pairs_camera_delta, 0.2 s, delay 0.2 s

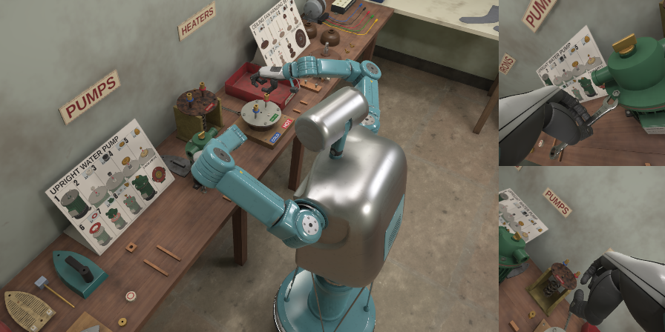R 38 -302 1643, -39 50 77, -85 -51 -10, 5, tips 18 32 106, 18 62 108, 6 43 74. L -165 23 1545, -5 67 74, 100 2 4, 8, tips 15 -35 124, 23 -58 125, 6 -58 125. Base. Camera 1347, 0 -67 -74

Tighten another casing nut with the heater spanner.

R: grip=-1 thumb thumb_x=+0 thumb_y=+0 thumb_z=+0 index index_x=+0 index_y=-1 index_z=+0 middle middle_x=+0 middle_y=+0 middle_z=-1 | L: position x=-2 y=-2 z=+5 rotation rx=+0.5 ry=-0.8 rz=-0.8 grip=-8 thumb thumb_x=+3 thumb_y=-20 thumb_z=-8 index index_x=-2 index_y=+11 index_z=-4 middle middle_x=-1 middle_y=+9 middle_z=-4
